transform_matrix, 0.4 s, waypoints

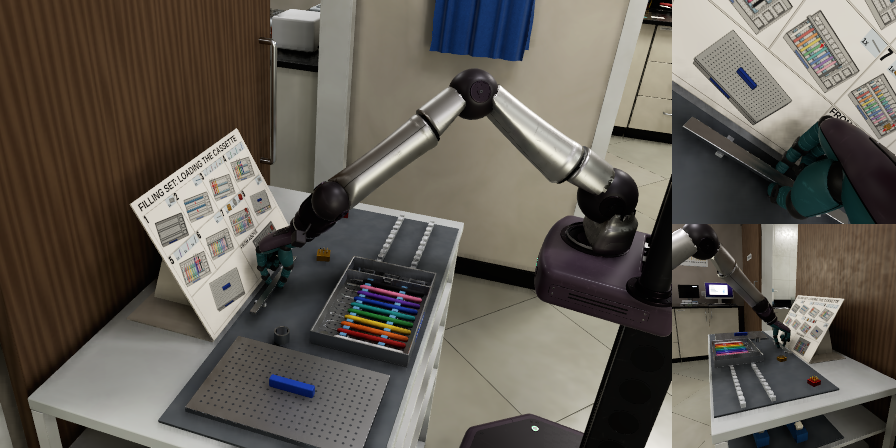R 650 338 884, 0 0 -100, 99 15 0, 3, tips 15 33 125, 16 59 126, 6 44 74, -10 40 66, -21 39 59. Base. Camera 58 1297 1646, 38 -79 -48, -89 -45 5
matrix: -0.148 0.989 0.000 0.650 0.989 0.148 0.000 0.338 0.000 0.000 -1.000 0.884; gripper: 0.003; thumb: 0.015 0.033 0.125; index: 0.016 0.059 0.126; middle: 0.006 0.044 0.074; ring: -0.010 0.040 0.066; little: -0.021 0.039 0.059
base: 0.000 0.000 0.000

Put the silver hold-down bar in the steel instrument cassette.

matrix: -0.148 0.989 -0.001 0.651 0.989 0.148 0.000 0.338 0.000 -0.001 -1.000 0.894; gripper: 0.000; thumb: 0.017 0.047 0.119; index: 0.018 0.044 0.121; middle: 0.007 0.044 0.070; ring: -0.010 0.040 0.062; little: -0.020 0.040 0.055
